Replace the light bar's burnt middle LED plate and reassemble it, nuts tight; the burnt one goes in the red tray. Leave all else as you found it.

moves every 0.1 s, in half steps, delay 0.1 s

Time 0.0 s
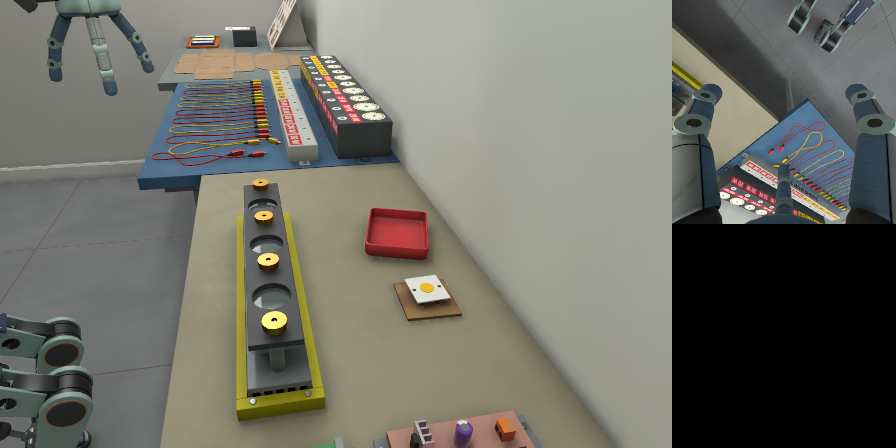C532 R406547438499600500453500588142t500418647i571541647m429541647e331447414

hold
B502498500
B507493500
B515487500
B522481500
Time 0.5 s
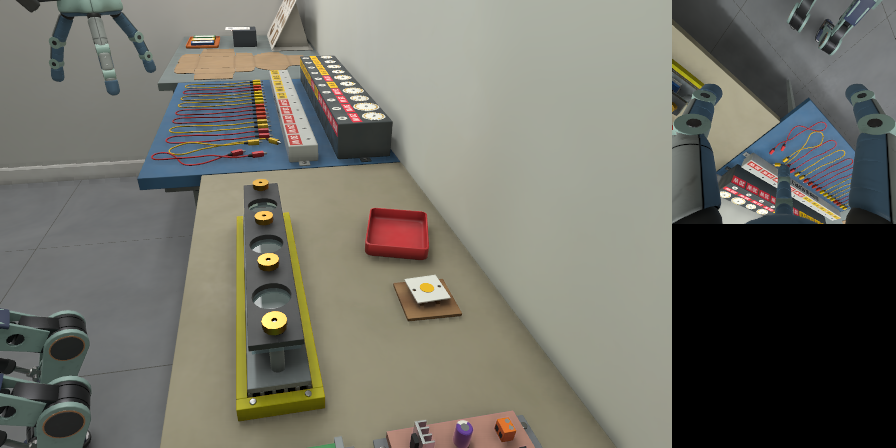C532 R409547437500600500453500588142t500418647i571541647m429541647e335447413

B528476500
B533471501
B536468501
B538465500
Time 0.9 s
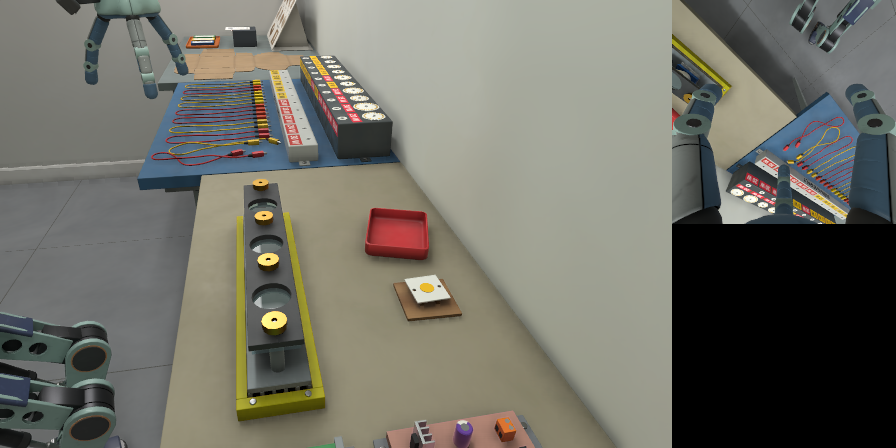C532 R427547433499600500453500588142t500418647i571541647m429541647e353447409

B538466500
B537467500
B535469501
B531473501
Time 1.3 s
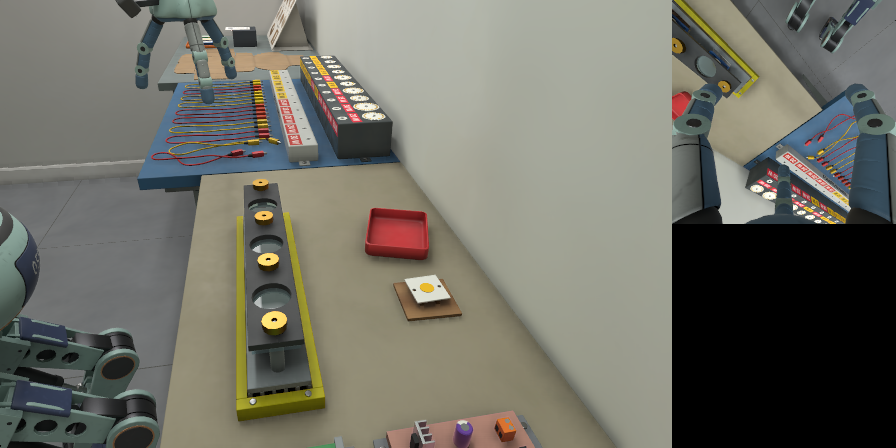C532 R449547427499600500453500588142t500418647i571541647m429541647e374447404

B526477500
B520482500
B513489500
B506495500
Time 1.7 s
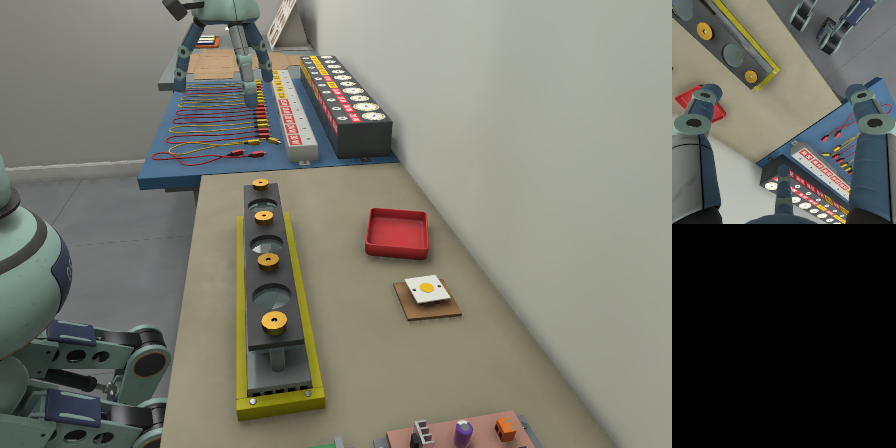C532 R461547424499600500453499588142t500418647i571541647m429541647e386447401

hold
hold
hold
hold
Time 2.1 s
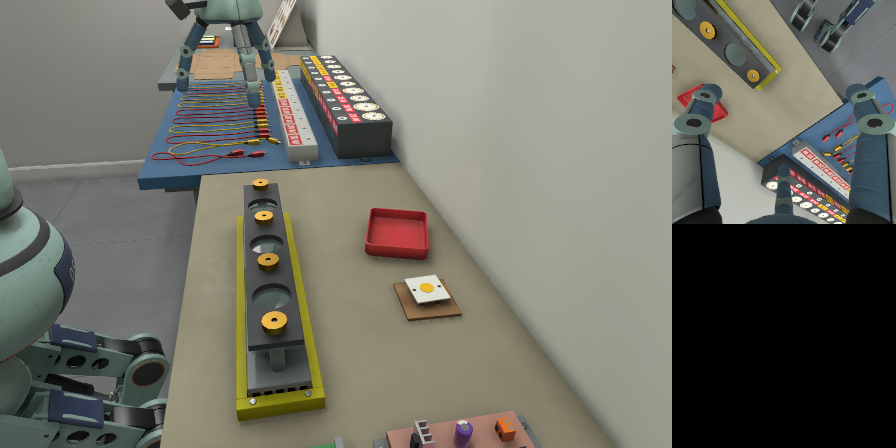C532 R461547425499600500453500588142t500418647i571541647m429541647e386447401

hold
hold
R503500487500520500500t500503500i497498500m503498500
R508500471499544498500t500512500i490494500m510494500
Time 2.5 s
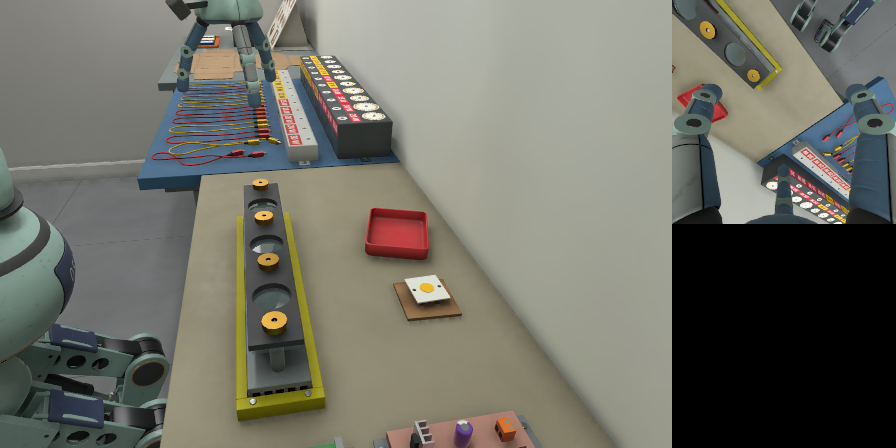C532 R461547424499600500458500591142t500419647i570540647m430540647e386447401

R516500447499572498500i490494500m510494500
R520500425502598499500t500510499i491495499m509495499
R525500409502608499500t500507499i491495499m509495499
R527500399500610500500t500506500i490495500m510495500
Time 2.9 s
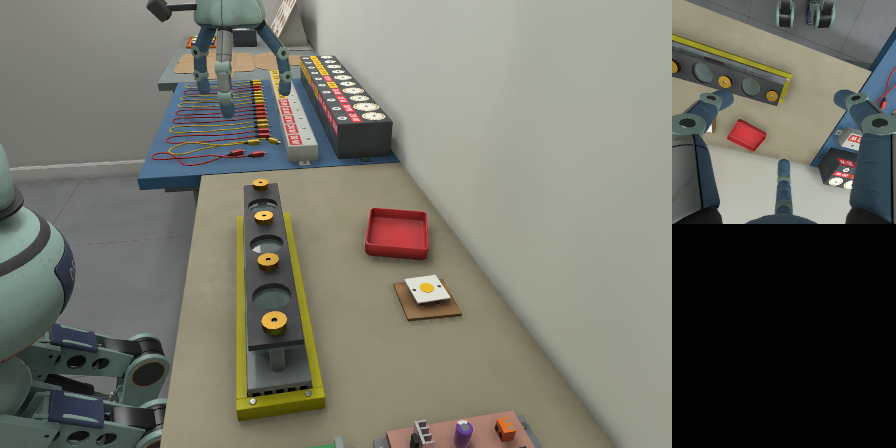C532 R466547408500600501524499597117t500433646i557533647m443533647e387447401

R528500396498610501500t500505500i489494500m511494500
R529500398498608501500t500506500i489494500m511494500
R528500396500610500500t500507500i490494500m510494500
R527500394500612500500t500508500i490494500m510494500
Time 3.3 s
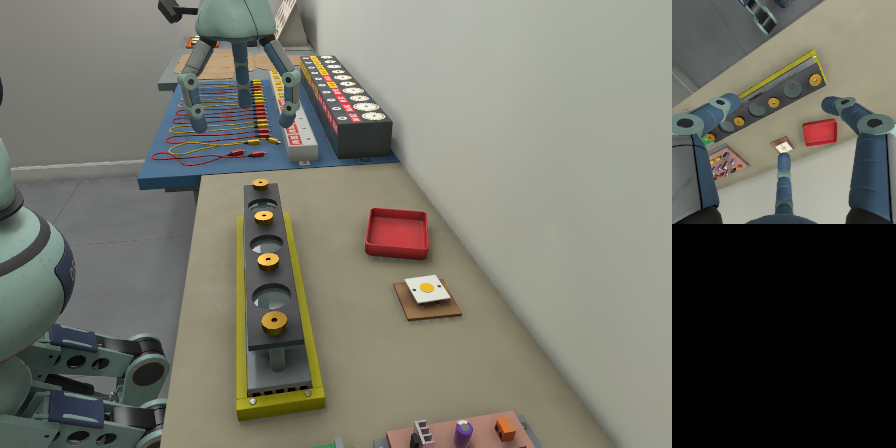C532 R472547385500600501589500546093t500440646i545526646m455526646e394448400

R526500397497610499500t500509500i490494500m510494500
R529500398497608499500t500509500i490494500m510494500
R529500398500610500500t500509500i490494500m510494500
R528502396500612500500t500512500i490494500m510494500
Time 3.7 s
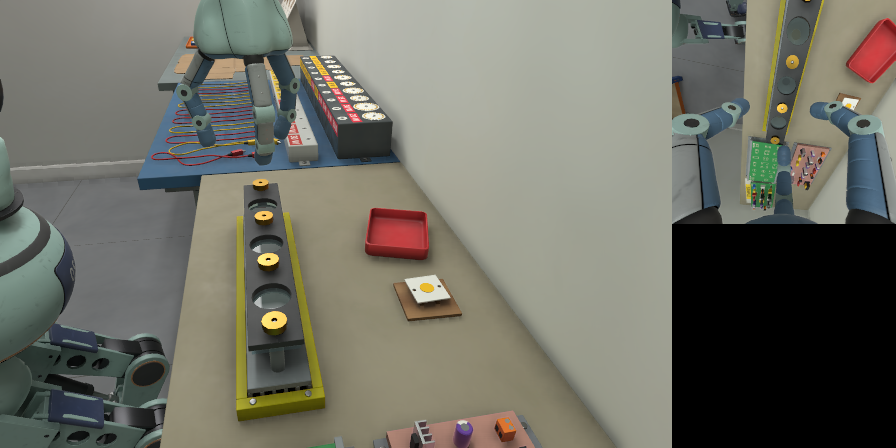C532 R478547363500600501594501466068t500451646i533519647m467519647e404451394

R528502396497612499500t500512500i490494500m510494500
R527502399497608499500t500512500i491495500m509495500
R524516411497592499500t500512500i496497500m504497500
R520530425499574498500t500512500i497498500m503498500
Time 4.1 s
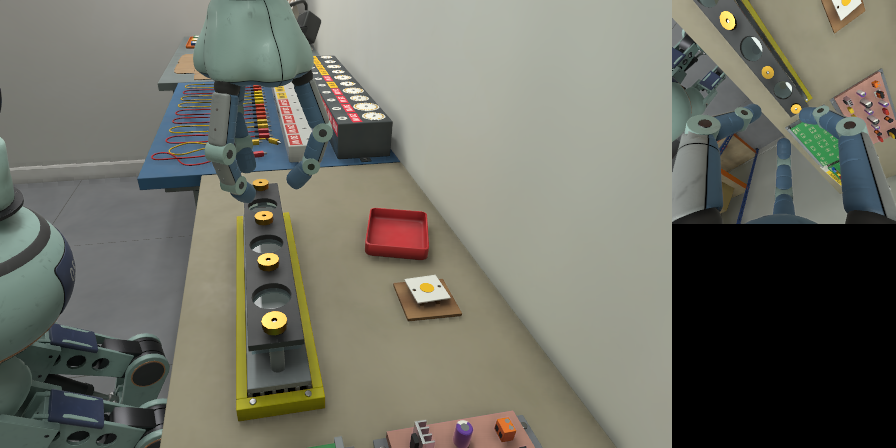C532 R483548341500600500541500409042t500466647i523513647m477513647e414456384

R514532448500544500500t500503499i494497498m506497498
R510526470498516501500t500512495i481489491m520489491
R504516487497504499500t500505499i494497498m506497498
Rt500515495i486492492m514492492
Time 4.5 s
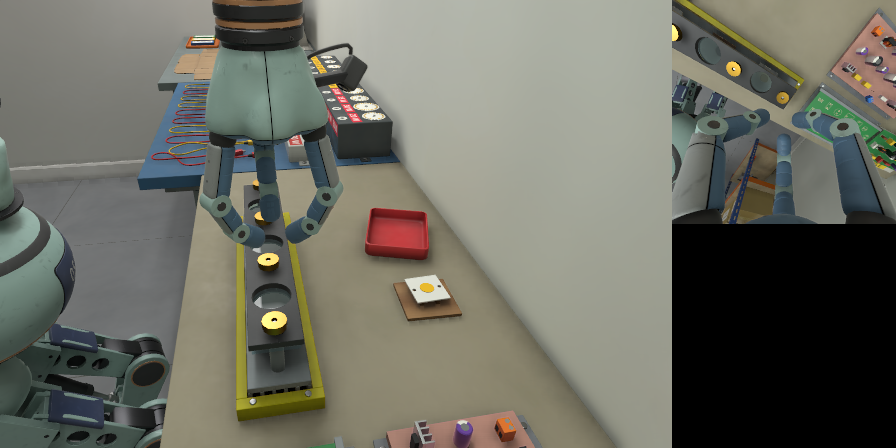C532 R486554333500600500522500402015t500478644i511506642m489506642e419459379

Rt500497502i506504503m493504503
Rt500496503i510506505m489506505
Ri513507506
hold
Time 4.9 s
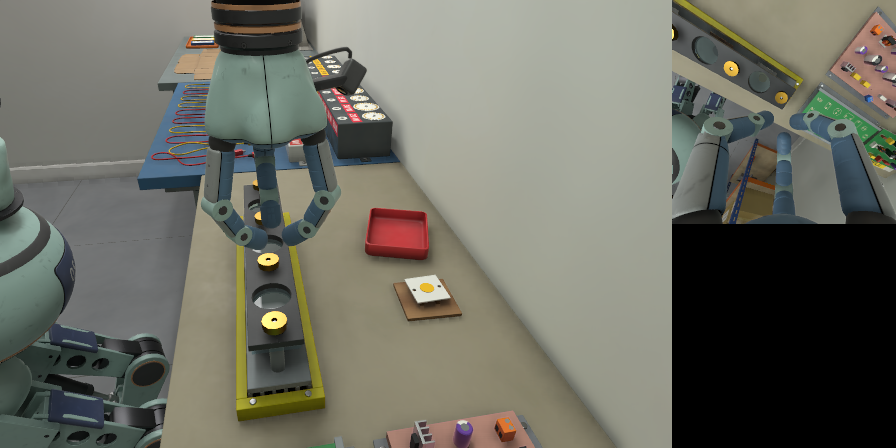C532 R486554333500600500522500402029t500476646i518511646m481511646e419459379

hold
R494500501500516500500
R490500503502538499500
R492502502502564499500
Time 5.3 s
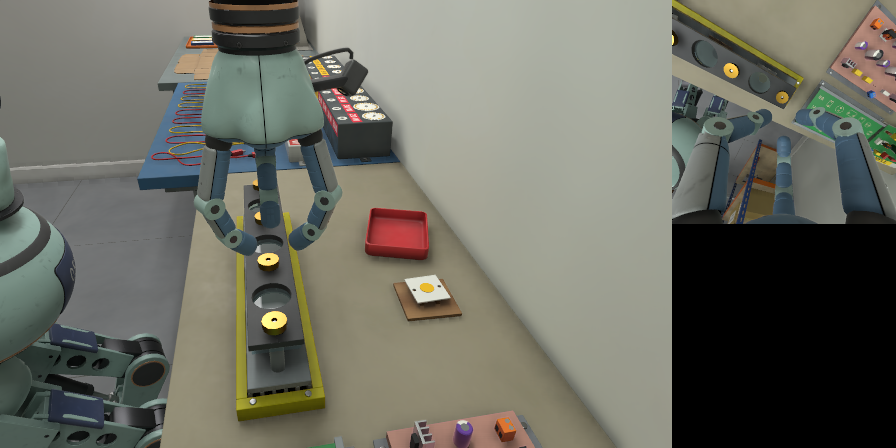C532 R485554333500600500508500400033t500476647i521512646m479512647e418459380

R497508499500586500500
R500524500500598500500
R500542500502602499500
R500554500502604499500
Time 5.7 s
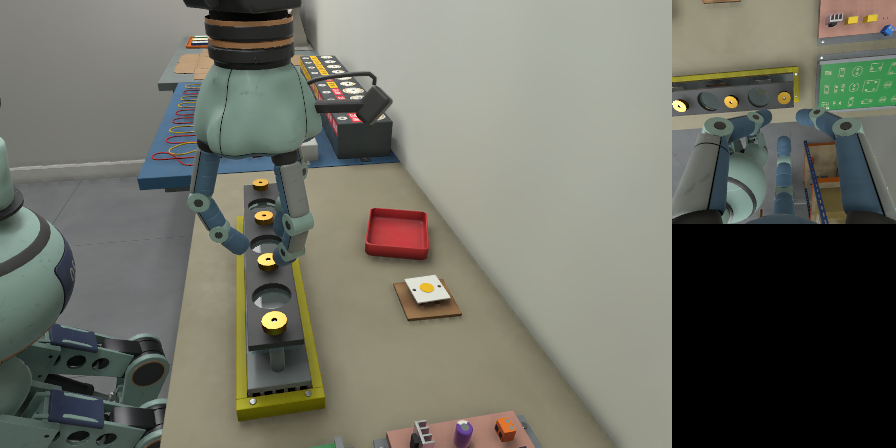C532 R484559333500600500442500419033t500476647i521512646m479512647e419460379

R500556500500602500500
R501552502500600500500
R500546500500602500500
R500534500499600498500
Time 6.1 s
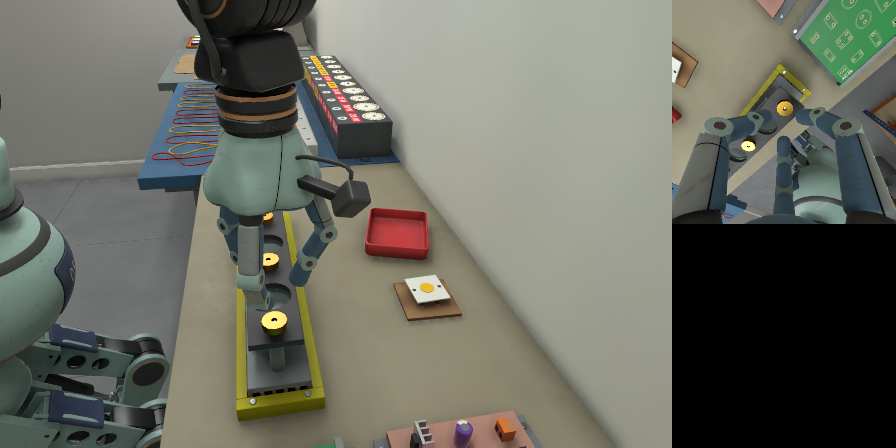C532 R484569334500600500404500472033t500476647i521512646m479512647e423462377

R500526500499598498500
R500518500502574499500
R500512500500550500500
R500504500500524500500
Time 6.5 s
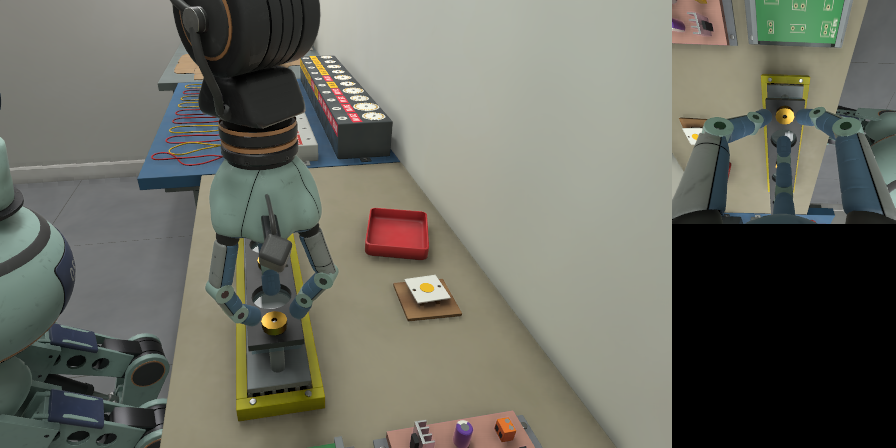C532 R484575333500600500407500538033t500476647i521512646m479512647e425464376

hold
hold
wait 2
R499510498
R499520498
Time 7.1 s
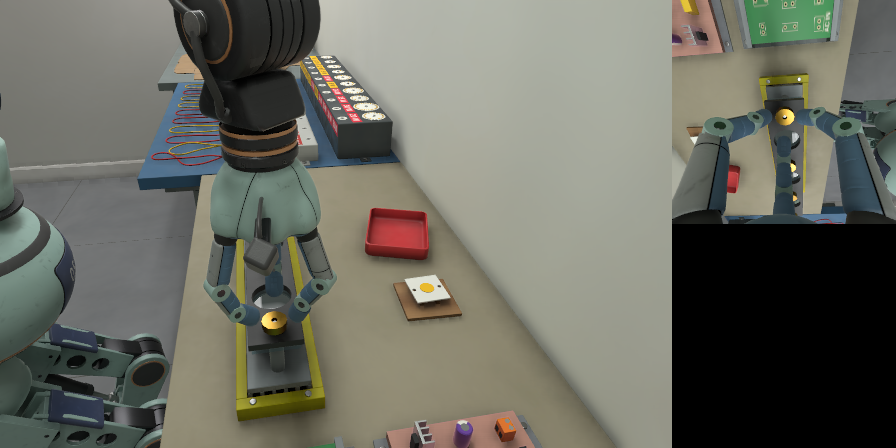C532 R484575333500600500408500540033t500476647i521512646m479512647e425464376

R499524498
R500522500498500501500
R500516500
R500510500
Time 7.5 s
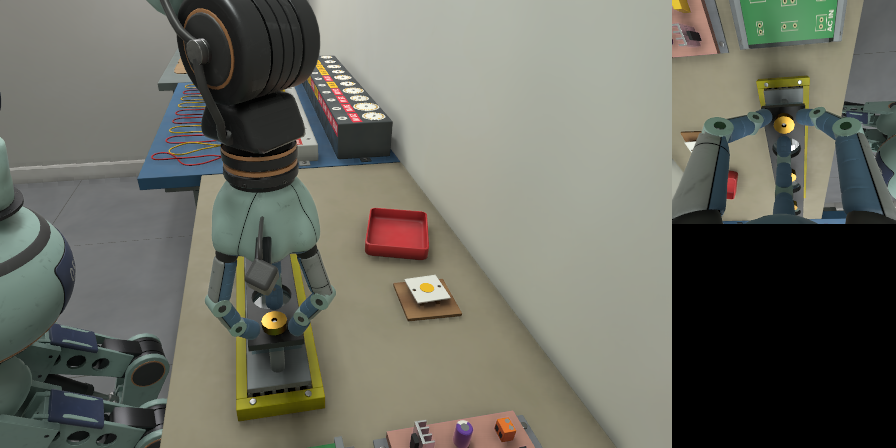C532 R484580333500600500408500540033t500476647i521512646m479512647e427466375

hold
R500504500
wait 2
R500502500
R500498500t500505500i496498500m504498500
hold
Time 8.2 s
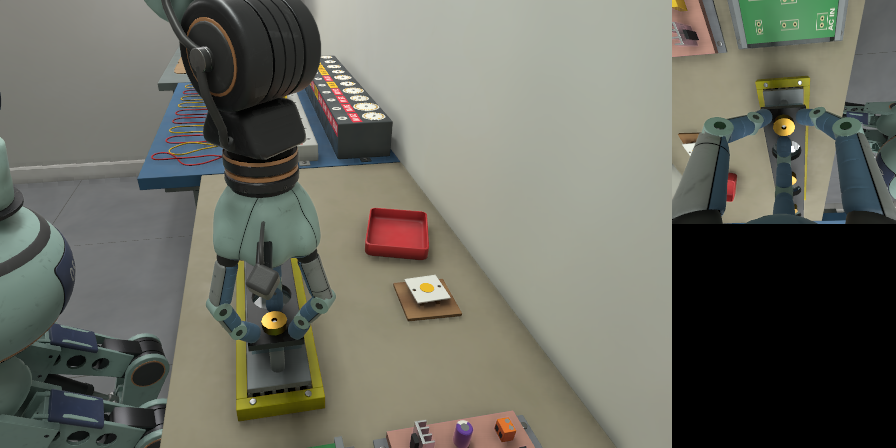C532 R484580333500600500408500540032t500477647i521512646m479512647e427466375

Rt500505500i496498500m504498500
Rt500505500i496498500m504498500
Rt500505500i496498500m504498500
Rt500500499i496498500m504497500
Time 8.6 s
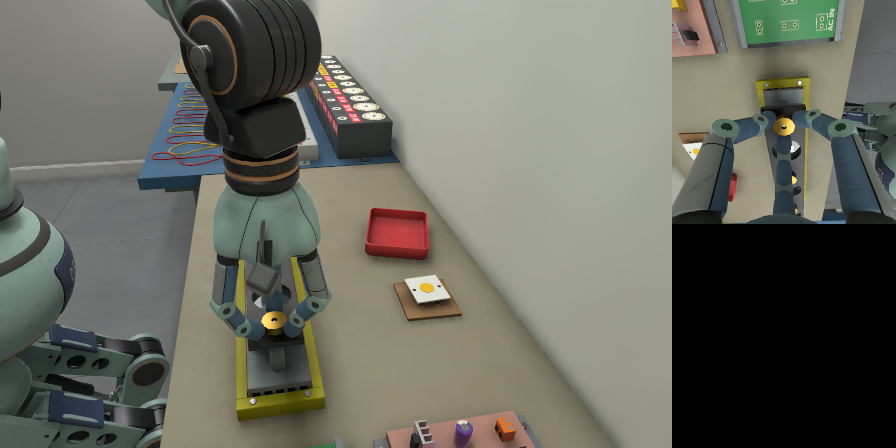C532 R484580333500600499408500540022t500482648i516510647m484510647e427466375

Rt500506497i494496497m506496497
Rt500515492i483490489m517490489
Rt500524487i474485481m527485481
Rt500525486i472484479m528484479
Rm528485480
hold
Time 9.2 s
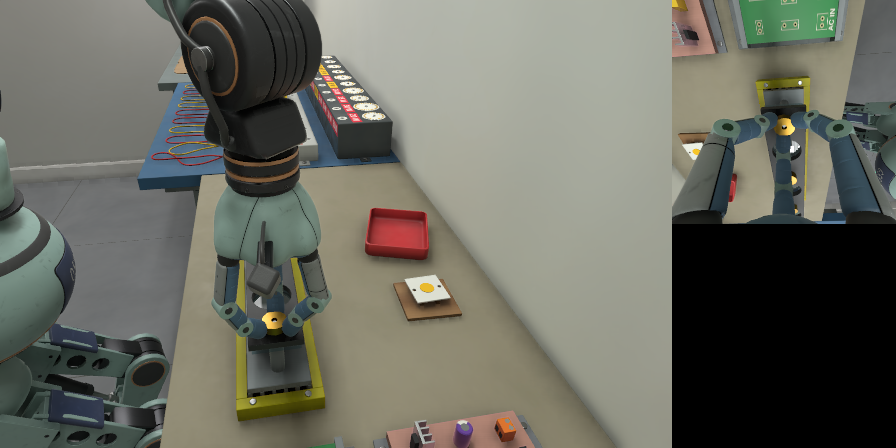C532 R484580333500600500408500540017t500484646i515509646m485507646e427466375

Ri473483480
Rm528486481
R500498500500492500500
R500498500500452500500
R500498500500410500500
R499498498500390500500
